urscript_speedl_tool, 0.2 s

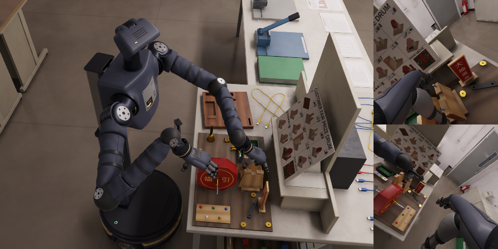R 67 1127 830, 0 100 0, 100 0 -5, 96, tips 15 -12 123, 21 106 124, 4 106 125, -13 107 122, -28 104 102. L 345 1367 1014, 0 100 0, -100 0 8, 72, tips 15 12 123, 15 -106 124, 6 -44 74, -10 -40 66, -21 -39 60. Base. Camera 1535, 1 73 69, 100 -2 0

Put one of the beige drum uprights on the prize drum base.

speedl(in_tool([0.000, 0.000, 0.000, 0.00, 0.00, 0.00]), a=5) # right
rq_move(0) # right
set_thumb([0.000, 0.000, 0.000]) # right
set_index([0.000, 0.000, 0.000]) # right
set_middle([0.000, 0.000, 0.000]) # right
set_ring([0.000, 0.000, 0.000]) # right
set_little([0.000, 0.000, 0.000]) # right
speedl(in_tool([0.002, 0.000, 0.066, 0.00, 0.00, 0.00]), a=5) # left
rq_move(64) # left
set_thumb([0.000, 0.000, 0.000]) # left
set_index([0.000, 0.000, 0.000]) # left
set_middle([0.000, 0.000, 0.000]) # left
set_ring([0.000, 0.000, 0.000]) # left
set_little([0.000, 0.000, 0.000]) # left
set_base([0.000, 0.000, 0.00])
